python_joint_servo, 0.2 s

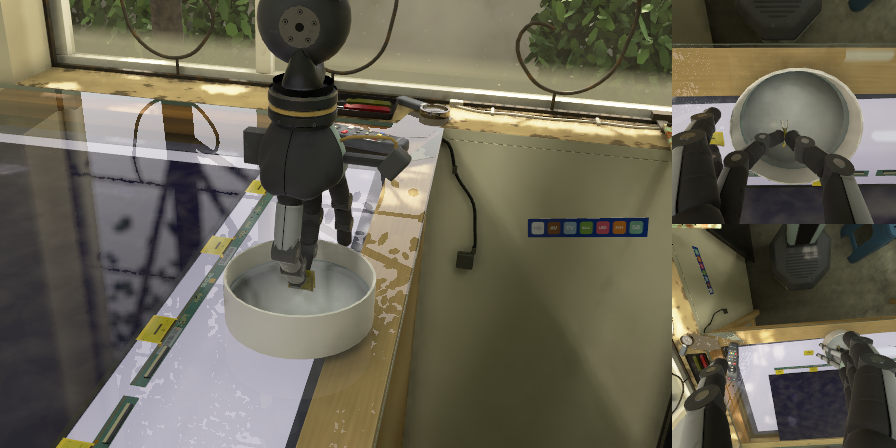R joints -15 146 61 116 -84 61 70, 368 -181 353, 0 1 -100, 0 100 1, 126, tips 0 -75 145, 23 74 147, 0 74 147, -23 74 147. L joints 114 12 -117 95 -66 21 77, 530 38 47, 0 0 -100, 8 100 0, 0, tips 0 10 145, 23 -77 145, 0 -6 147, -23 -84 143. Torso joints 706. Camera 388 626 400, 16 -88 -45, -98 -20 4
right.servo_j([-0.262, 2.556, 1.069, 2.029, -1.461, 1.062, 1.218])
right.gripper.move(0.126)
right.move_thumb(0.000, -0.075, 0.145)
right.move_index(0.023, 0.074, 0.147)
right.move_middle(0.000, 0.074, 0.147)
right.move_ring(-0.023, 0.074, 0.147)
left.servo_j([1.989, 0.206, -2.046, 1.655, -1.150, 0.373, 1.352])
left.gripper.move(0.000)
left.move_thumb(0.000, 0.010, 0.145)
left.move_index(0.023, -0.077, 0.145)
left.move_middle(0.000, -0.006, 0.147)
left.move_ring(-0.023, -0.084, 0.143)
torso.move(0.706)

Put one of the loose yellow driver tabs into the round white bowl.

left.servo_j([1.991, 0.205, -2.044, 1.655, -1.152, 0.375, 1.352])
left.gripper.move(0.009)
left.move_thumb(0.000, 0.020, 0.144)
left.move_index(0.023, -0.094, 0.136)
left.move_middle(0.000, -0.016, 0.146)
left.move_ring(-0.023, -0.095, 0.136)
